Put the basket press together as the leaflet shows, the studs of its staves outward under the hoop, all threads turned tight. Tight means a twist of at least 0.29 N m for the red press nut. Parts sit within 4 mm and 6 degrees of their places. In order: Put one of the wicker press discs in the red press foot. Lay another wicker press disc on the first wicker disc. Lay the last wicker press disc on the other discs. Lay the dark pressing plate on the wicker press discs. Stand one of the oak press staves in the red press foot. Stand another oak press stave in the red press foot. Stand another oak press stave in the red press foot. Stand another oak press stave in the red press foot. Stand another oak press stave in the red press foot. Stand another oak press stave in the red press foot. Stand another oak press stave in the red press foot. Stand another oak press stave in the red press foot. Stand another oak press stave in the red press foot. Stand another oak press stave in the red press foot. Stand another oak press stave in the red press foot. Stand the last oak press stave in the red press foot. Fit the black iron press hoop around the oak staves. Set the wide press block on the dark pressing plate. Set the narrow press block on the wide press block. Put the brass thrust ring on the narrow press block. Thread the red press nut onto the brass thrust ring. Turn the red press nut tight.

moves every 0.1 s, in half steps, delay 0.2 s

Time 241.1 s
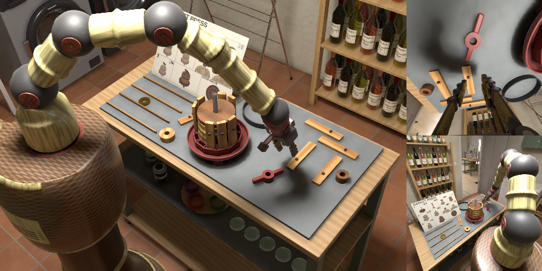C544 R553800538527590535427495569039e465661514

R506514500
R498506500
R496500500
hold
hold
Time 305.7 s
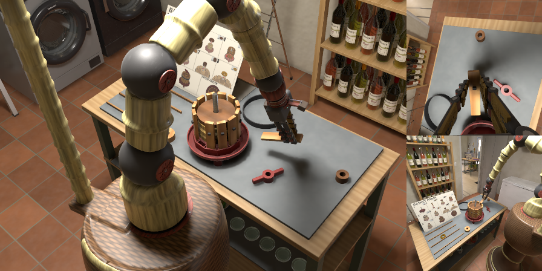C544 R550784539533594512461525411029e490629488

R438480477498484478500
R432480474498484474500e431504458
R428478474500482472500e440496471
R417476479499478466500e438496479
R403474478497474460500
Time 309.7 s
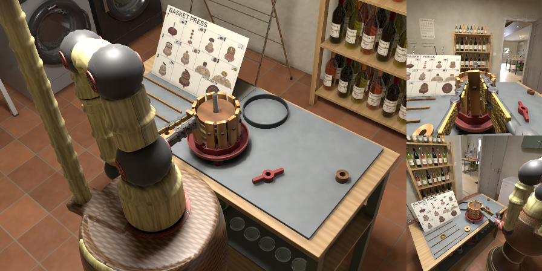C544 R468770545574501568568494426029e416665500

hold
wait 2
R500496498
R498496498
hold
hold
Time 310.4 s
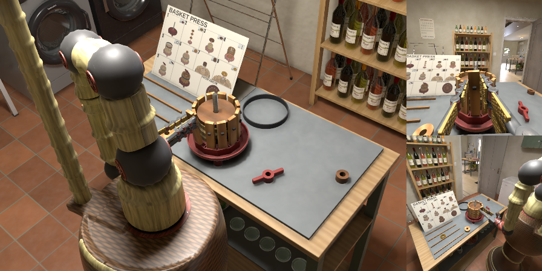C544 R468770545574502568567494426029e416665500

hold
R510506503502500498500
R517514507502502498500
R519518508
R512512505
R506508500
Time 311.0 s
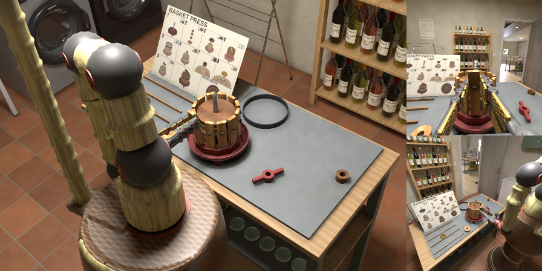C544 R470773547574500567567494426029e418669502

R502504498
hold
hold
R502498498
hold
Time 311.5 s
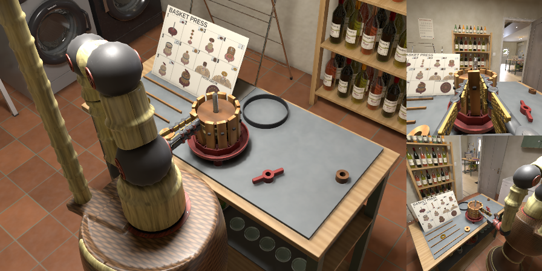C544 R471775548574500567567494426029e418671503

hold
R498496498
R494498498
R490498497
R490498497
R494498498500500502500
R500500498500498506500
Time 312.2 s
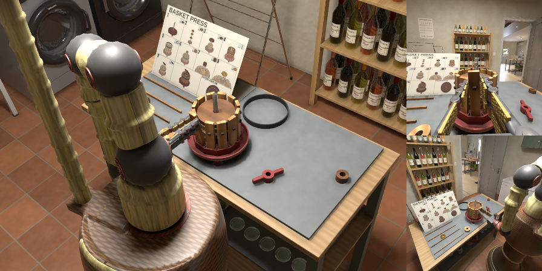C544 R469775548574500567567494426029e417671503

R506502498499498510500
R510504501497498512500
R510506503497500512500
R510504501497500510500
R508504499499500508500
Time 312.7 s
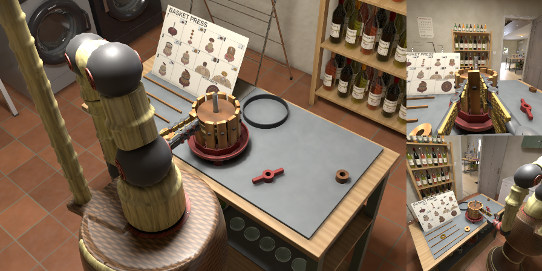C544 R470776548574504567567495426029e419668503

R508506499499500508500
R508506499499500508500
R508506499499500508500
R506506498
R504508498
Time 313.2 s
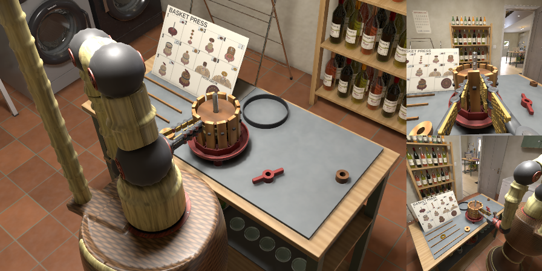C544 R472778549573511567568499426029e422667503

R502510498500500502500
R502508498
R502506498
hold
hold
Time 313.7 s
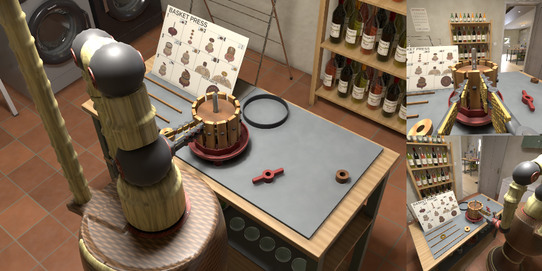C544 R473781549573512567567500426029e422668504

hold
R500496496500500500510
R500496496500500500507
hold
hold
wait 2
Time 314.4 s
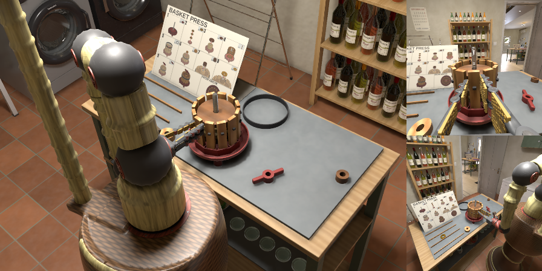C544 R473781549573512567568500426032e422668504

hold
hold
hold
hold
hold
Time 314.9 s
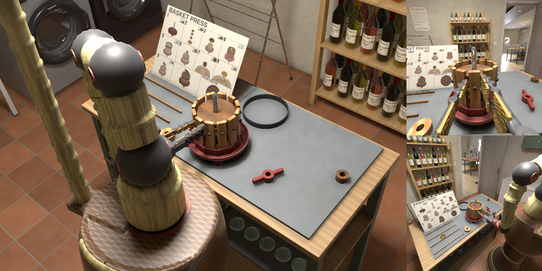C544 R473781549573513567568500426036e422668504

R480494476502500500490
R466492453502504502500
R494486425509514509500
R545478411519528518500
R593476417528542526500
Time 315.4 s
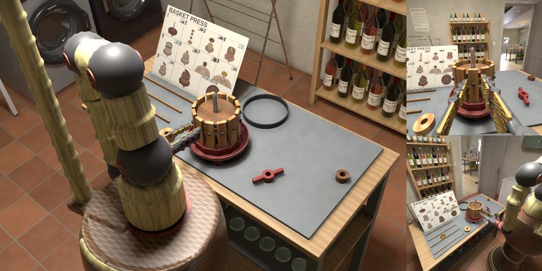C544 R469780541575513565565503424036e416667499

R613476439533556533500
R614480461537562537500
R602482476539564539500
R591486487539564539500
R585488497539564537500
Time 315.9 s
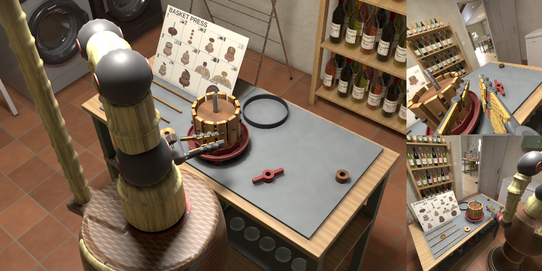C544 R495776527592524532521539410026e433656499

R582492507539564537500
R579496514541564539500
R576498524541564539500
R574502530539562539500
R569506538539560537500
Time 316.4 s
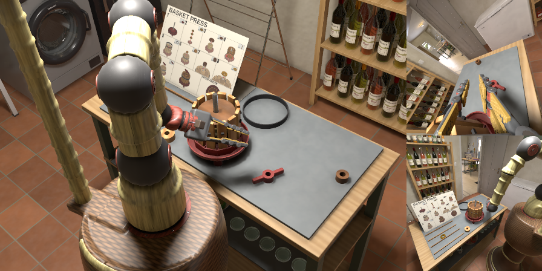C544 R515775530586551493458563435026e454642498

R569508544539560537500
R566514552539560537500
R565518560539562539500
R565526569539560539500
R564532581541560537500
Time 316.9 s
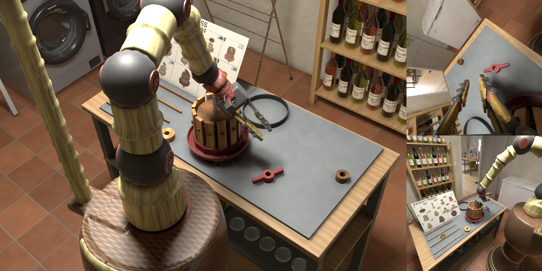C544 R532779543554581476416554491026e473638501

R561542593539558537500
R558548603537556535500
R553556609535552533500
R547562610532546529500
R538566603526536522500
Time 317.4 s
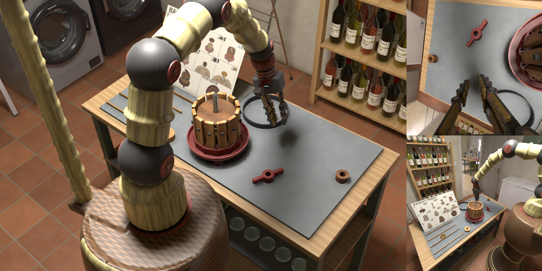C544 R547790568515598488415520548026e496650512

R526566594521528518500
R516560572513516509500
R508548551
R500532526
R495516512
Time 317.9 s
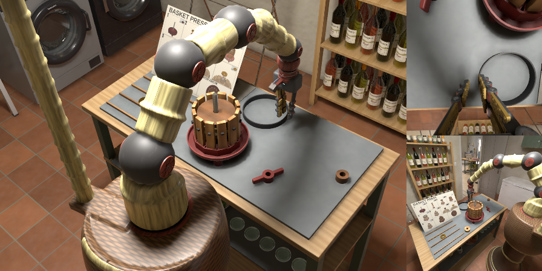C544 R555806590501600500426501567026e508671522

hold
R496500498
hold
hold
hold
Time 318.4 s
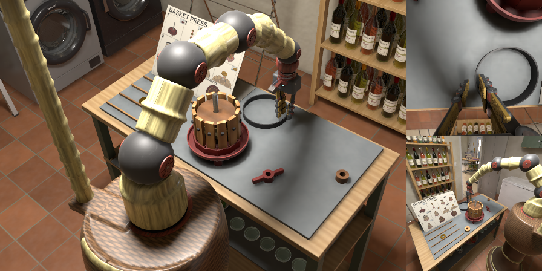C544 R555809592501600500425501567026e508674523

hold
R498496496
R496496496
hold
hold
hold
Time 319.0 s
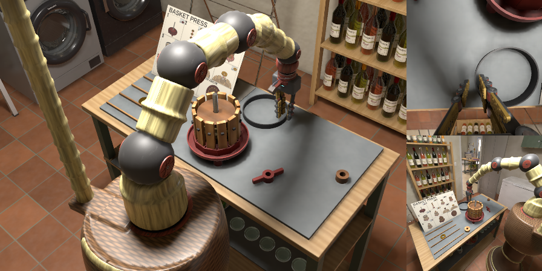C544 R555809592501600500425501567026e507674523

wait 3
R496510500500500502500
R494524502500500504500
R494526500
R500516500
hold
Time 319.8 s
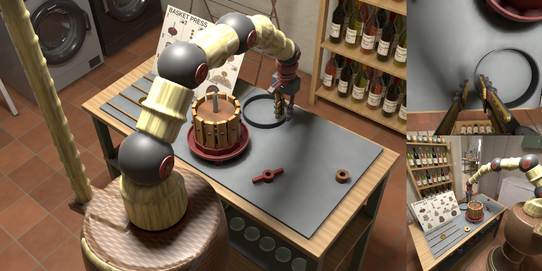C544 R554812592500600500425500567026e508677524

hold
hold
R498496498502500500474
R498498498
hold
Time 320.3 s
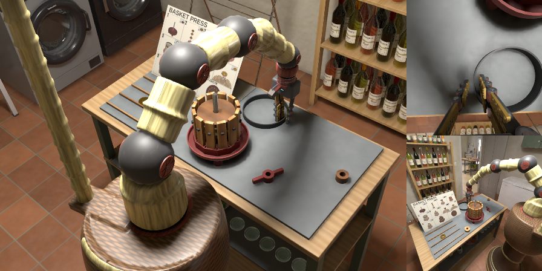C544 R554814592500600500425500567026e508678524

R500498496
hold
hold
hold
hold
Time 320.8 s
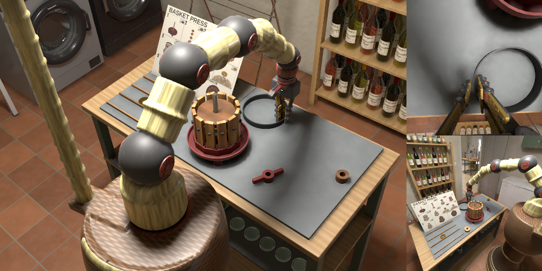C544 R554814592499600501425499567008e508678524

hold
hold
hold
hold
R498466498
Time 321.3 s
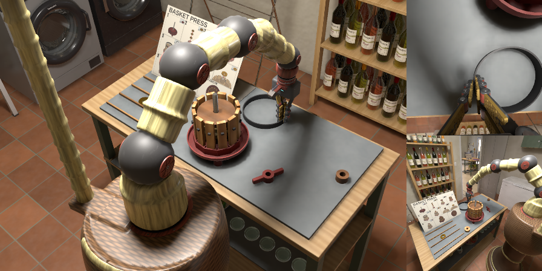C544 R554814592500600501426499567005e508678524

R500432498
R506390497500496500500
R509368487500492500500
R512356481500490500500
R506354476498488500500
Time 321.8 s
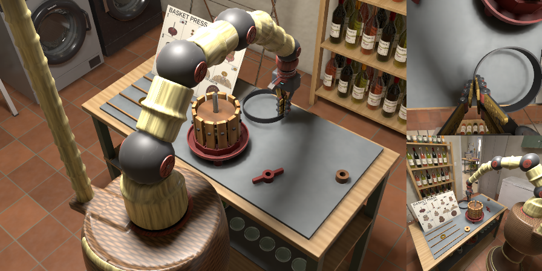C544 R554800592501600500424500565005e506665520

R494356473498486498500
R480358470498482498500
R461362465496480498500
R445370459496478498500
R425386456496478496500
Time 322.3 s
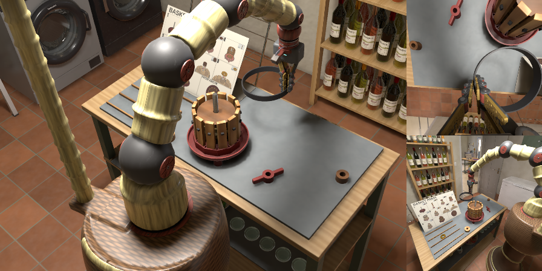C544 R553766585503600499416503555005e498640509

R408402450496478498500
R392426445496480498500
R384448442498482500500
R383476438498486500500
R392498443498490502500
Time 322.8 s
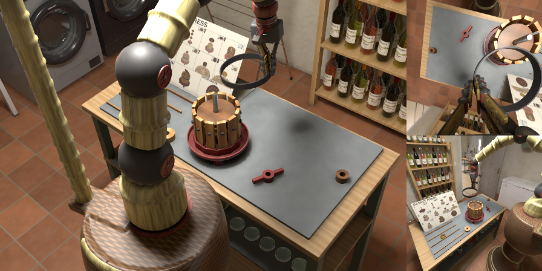C544 R531742573509600498408509538005e479620493

R417534455498494502500
R448560470
R475572484500498504500
R493562493
R498540498
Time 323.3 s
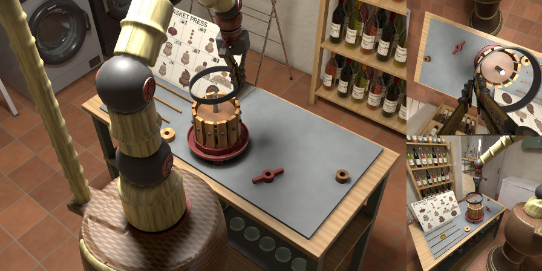C544 R510749562510599497406511532005e471618488

R498518496
hold
hold
R500494496
hold
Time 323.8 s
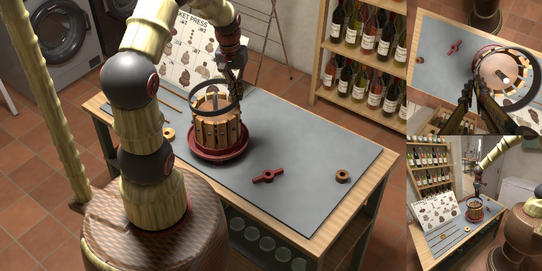C544 R510758562510599497406510532005e472620490

hold
hold
hold
R502494496
hold
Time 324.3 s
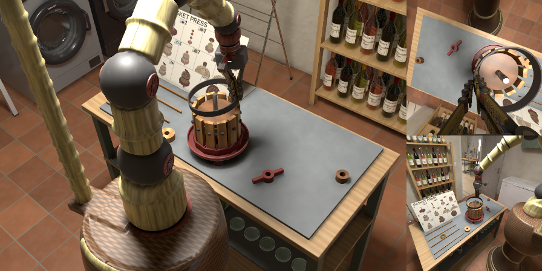C544 R510758562510599497406510532005e472620491

R502496498502500504500
R500496498
hold
R500494496
hold
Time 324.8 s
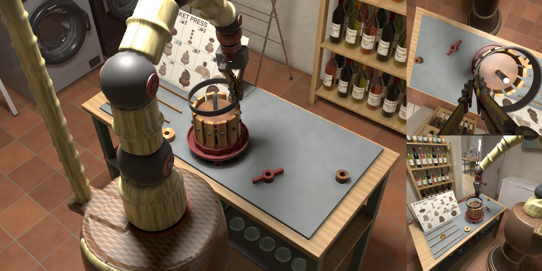C544 R510758562509600497406509532005e473620491

hold
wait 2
R501500488500498500500
R502502480
R500502480500498500500
R501496490500498500500
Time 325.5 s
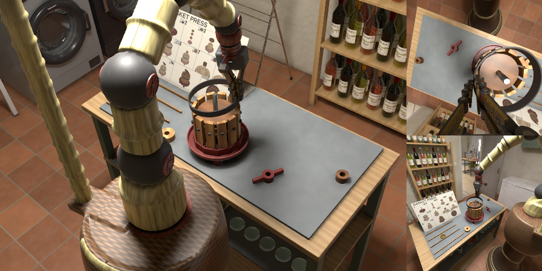C544 R510759561509600497405510531005e473620490

hold
hold
R500496498
hold
hold
